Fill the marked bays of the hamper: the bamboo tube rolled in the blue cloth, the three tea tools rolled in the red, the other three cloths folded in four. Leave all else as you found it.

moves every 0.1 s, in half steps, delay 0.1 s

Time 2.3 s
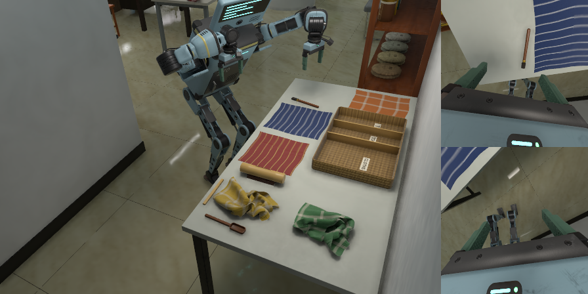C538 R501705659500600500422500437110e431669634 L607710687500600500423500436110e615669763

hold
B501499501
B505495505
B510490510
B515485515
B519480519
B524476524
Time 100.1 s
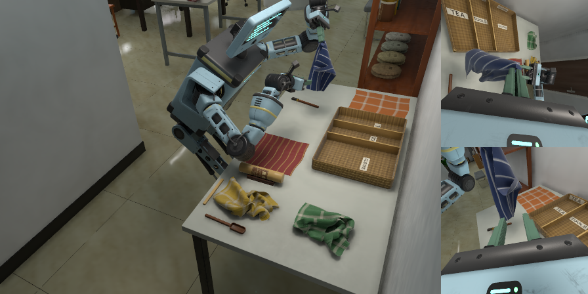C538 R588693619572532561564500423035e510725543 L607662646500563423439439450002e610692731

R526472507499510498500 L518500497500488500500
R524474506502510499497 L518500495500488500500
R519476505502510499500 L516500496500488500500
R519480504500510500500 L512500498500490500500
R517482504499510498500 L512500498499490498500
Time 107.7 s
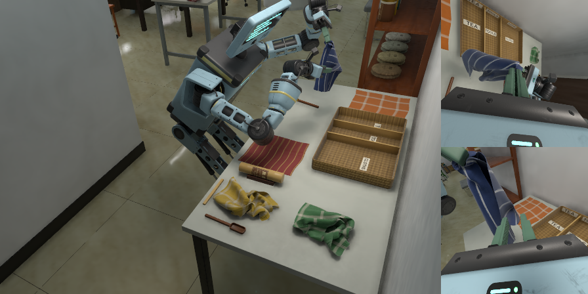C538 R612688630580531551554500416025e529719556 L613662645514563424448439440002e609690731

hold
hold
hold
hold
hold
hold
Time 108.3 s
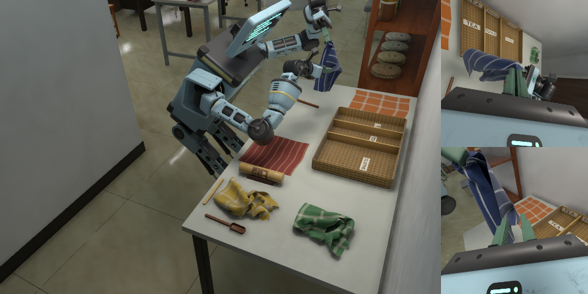C538 R612688630580531551554500416025e529719556 L613662645514563424448439440002e609690731

R486490491500500500507
R474478482
R477472485
R490476495
R506488504
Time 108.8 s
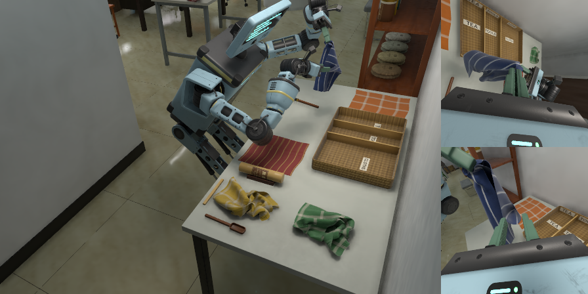C538 R608683627581530551553500415032e528716554 L613662645514563424448439440002e609690731

R517502511
R520508514
R520508512
R511512506
R505516502
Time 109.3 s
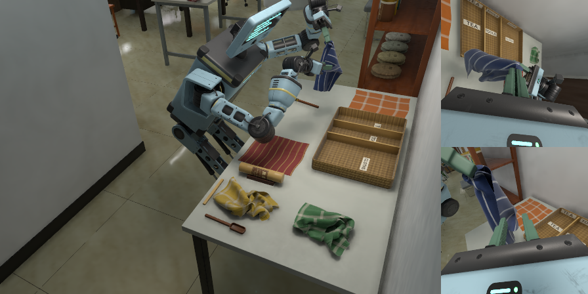C538 R612684629580531551554500416032e530716556 L613662645514564424448439440002e609690731

R500518500
R500516500
R500510500
hold
hold
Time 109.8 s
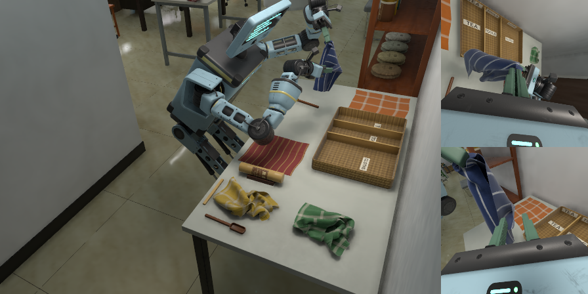C538 R612688630580531551554500416032e529719556 L613662645514563424448439440002e609690731

hold
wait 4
R503502503
R508504505
R511506506
R508504505500500500493
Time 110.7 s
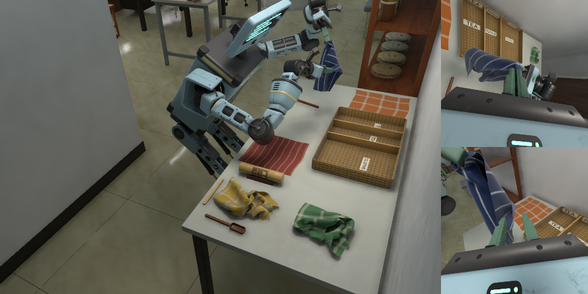C538 R613688630580531551553500416032e530719557 L613662645514564424448439440002e609690731

R502502506
R498500505500500500493
R498500505
R498500505500500500494
R496500506
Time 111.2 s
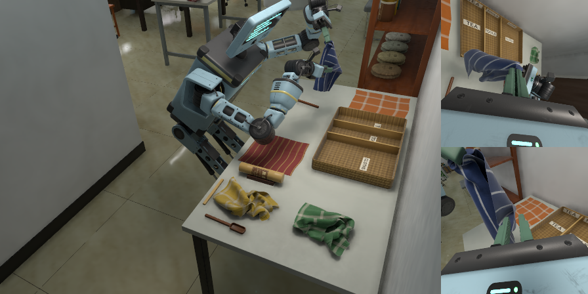C538 R614689632580531551554500416013e531719558 L613662645514563424448439440002e609690731

R496500506500500500495
R498502505
R498502505500500500495
R498500505
R496500506
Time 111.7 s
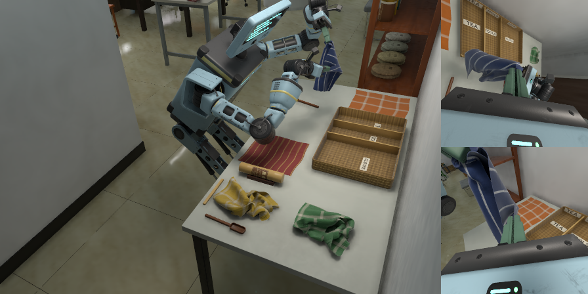C538 R613689633580530551553500416002e531719558 L613662645514563424448439440002e609690731

R497500503
hold
hold
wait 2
R494500490497494503500
R485500478494490507500
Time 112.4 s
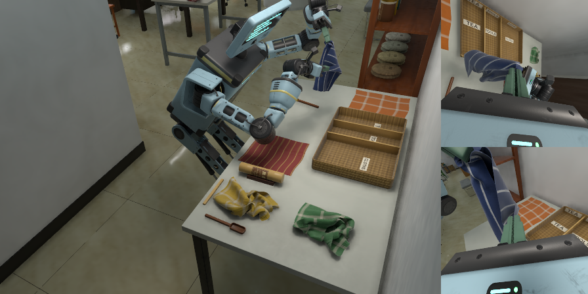C538 R612689634580531551554500416002e531719558 L613662645514563424448439440002e609690731

R480496469493488509500
R477494468493486509500
R474488467491486510500
R469484465490486508500
R465476466492486507500
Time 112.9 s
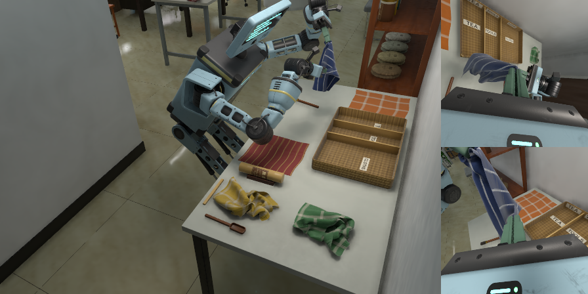C538 R606687625571541558564499423002e526714552 L613662645514563424448439440002e609690731

R464470469493486509500
R466464473493486509500
R468464478493486509500e494458490
R472466483490486508500
R475468486490488508500
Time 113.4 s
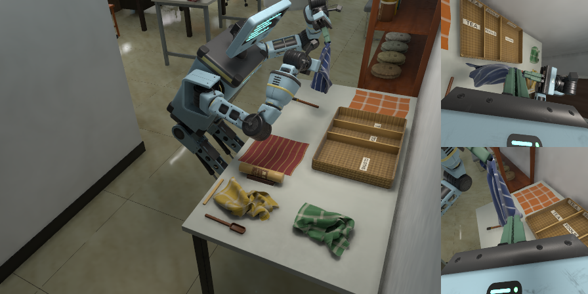C538 R597678618560550563573499432002e524704549 L613662644513564424448439440002e610690731

R480472488491488510500
R484478491493488509500
R489488494494492507500
R494496496497496503500
hold
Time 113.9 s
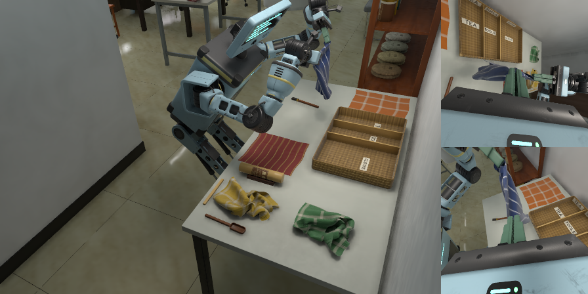C538 R594672617551557565579500438002e526698550 L612662644513564424447439441002e610690730

hold
hold
hold
hold
hold
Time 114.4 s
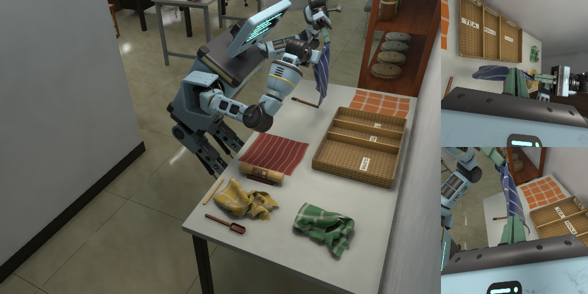C538 R594672617550557565579500439002e526698550 L612662644513564424447439441002e610690730

hold
hold
hold
hold
hold
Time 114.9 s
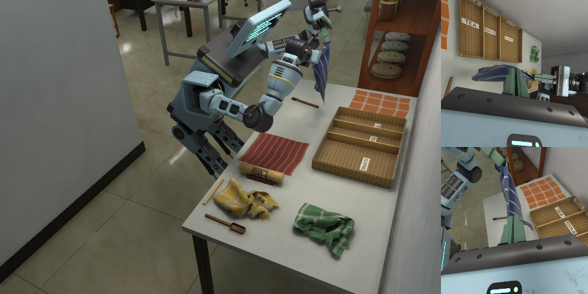C538 R594672617550557565579500439002e526698550 L612662644513564424447439441002e610690730

hold
hold
hold
hold
hold
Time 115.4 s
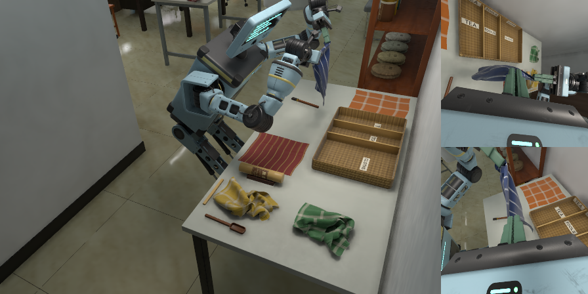C538 R594672617550557565579500439002e526698550 L612662644513564424447439441002e610690730

hold
hold
hold
hold
hold
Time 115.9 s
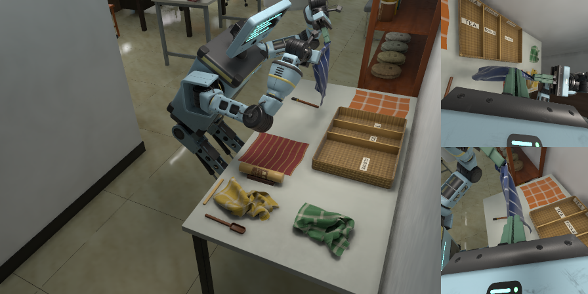C538 R594672617550557565579500439002e526698550 L612662644513564424447439441002e610690730

hold
hold
hold
R504490509
R509478522498500501500 L507498506500498500538
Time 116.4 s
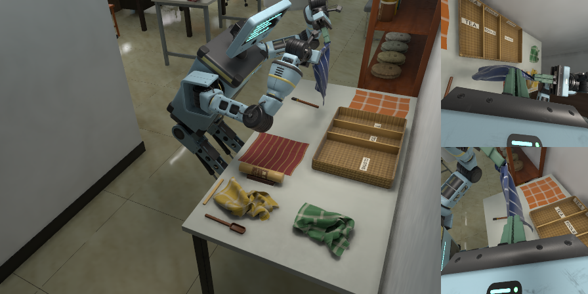C538 R594672617550557565579500439002e526697551 L612662644513564424447439441002e610690730

R507480519 L505498507
hold
hold
hold
R501500502
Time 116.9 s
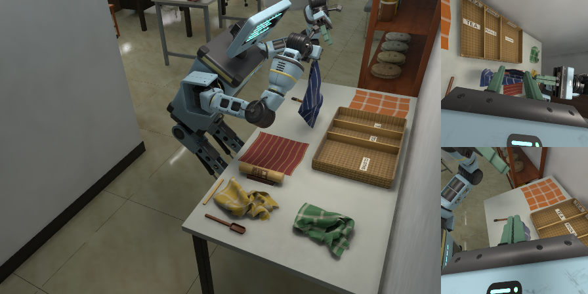C538 R595669619550557565579500439002e528695552 L613662645513564424448439440040e610690731

L499498503
R498494501 L496484517
R496488500 L494472534499500498500
R494484502 L494482539497506493500
R496484501 L495502532494514485500
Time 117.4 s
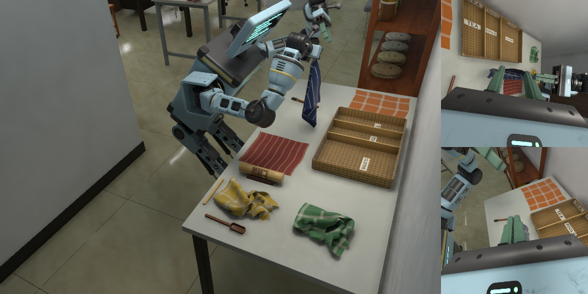C538 R594667620550557565579500439002e528693553 L612658649514563424447440441040e609689734

R496484501 L498514527491518482500
R496482500 L496516527491518482500
R494478500 L495520530493518481500
R492476501 L492526529493518481500
R492476501 L491534527493518483500
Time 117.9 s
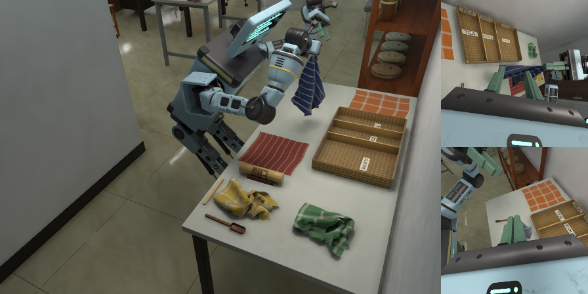C538 R593662620550557565579500439002e528690554 L611662657511555417429446455040e608699744

R492474501 L489538526493518483500
R492474501 L487544522491518482500
R492474501 L486548518491518482500
R492474501 L488554513493518483500e476552544
R494476500 L486556508493520483500
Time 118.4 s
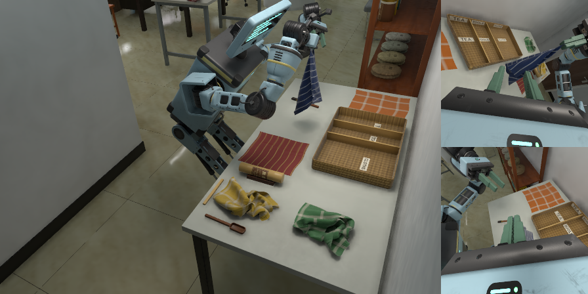C538 R591655620550557565579500439002e528684555 L608674663505547412415456472040e603714756

R494478500 L484558504493520481500
R494480500 L486556501493518481500
R494482500 L484556498491518482500
R494484502 L485554495492518484500
R496486501 L487552494493518483500
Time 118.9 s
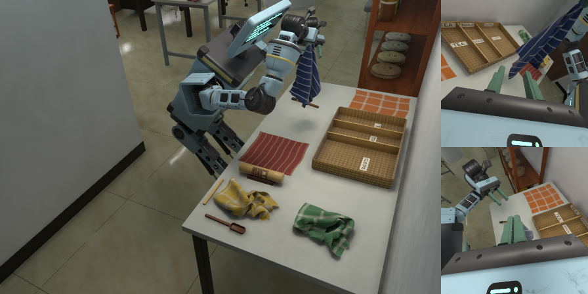C538 R589650620550557565579500439002e528681556 L603689664497540408405470491040e596728763

R498488501 L489548494493518481500
R497492499 L488544492493518481500
L488540492493518481500
L491536493491518482500
L491532493492518484500
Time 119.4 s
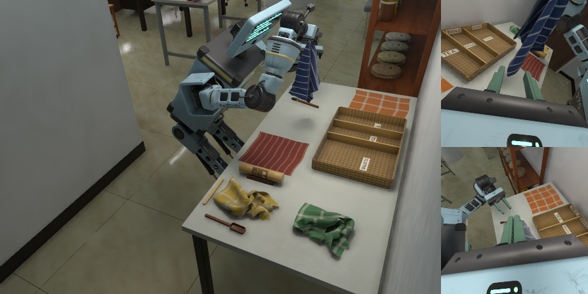C538 R588648620550557565579500439002e528679557 L600701662488534407401487508040e590740762

L493530492493518483500
L493526492493518483500
L496516495496510489500
hold
hold
